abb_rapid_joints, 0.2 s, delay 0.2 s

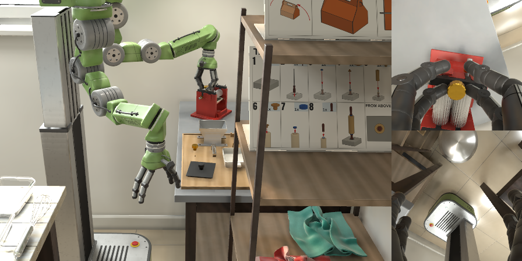R joints 52 -28 77 55 134 129 -138, 315 -493 87, 0 0 -100, -76 -65 0, 126, tips 18 -74 147, 18 74 147, -18 74 147, -18 -74 147. L joints 23 -5 82 31 65 -148 15, 490 342 169, -6 -12 -99, -91 40 1, 16, tips 18 16 147, 18 -16 146, -18 -19 147, -18 19 147. Torso joints 812. Base. Camera 429 -1801 869, 1 92 -40, 100 0 2
T_ROB_R: MoveAbsJ [51.7,-28.4,76.9,54.6,133.9,128.8,-138.3], vmax, fine, tool0;
T_ROB_R: g_MoveTo 126.1;
T_ROB_R: Set_thumb [18.4,-73.9,146.7];
T_ROB_R: Set_index [18.4,73.7,146.7];
T_ROB_R: Set_middle [-18.4,73.7,146.7];
T_ROB_R: Set_ring [-18.4,-73.7,146.7];
T_ROB_L: MoveAbsJ [22.5,-5.4,81.6,30.6,65.4,-147.5,15.3], vmax, fine, tool0;
T_ROB_L: g_MoveTo 16.2;
T_ROB_L: Set_thumb [18.4,16.2,146.6];
T_ROB_L: Set_index [18.4,-16.0,146.5];
T_ROB_L: Set_middle [-18.4,-18.5,147.5];
T_ROB_L: Set_ring [-18.4,18.8,147.5];
Set_torso [811.8];
Set_base [0.0,0.0,0.0];

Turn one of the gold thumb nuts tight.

T_ROB_R: MoveAbsJ [51.7,-27.9,75.5,55.4,133.9,128.8,-138.3], vmax, fine, tool0;
T_ROB_R: Set_index [18.4,73.6,146.7];
T_ROB_R: Set_middle [-18.4,73.6,146.7];
T_ROB_R: Set_ring [-18.4,-73.6,146.7];
T_ROB_L: MoveAbsJ [20.6,-4.5,81.3,29.1,60.4,-150.1,-36.8], vmax, fine, tool0;
T_ROB_L: g_MoveTo 16.3;
T_ROB_L: Set_index [18.4,-16.6,146.3];
T_ROB_L: Set_middle [-18.4,-8.5,143.5];
T_ROB_L: Set_ring [-18.4,6.6,143.4];
Set_torso [814.8];
Set_base [-0.2,-0.2,0.0];
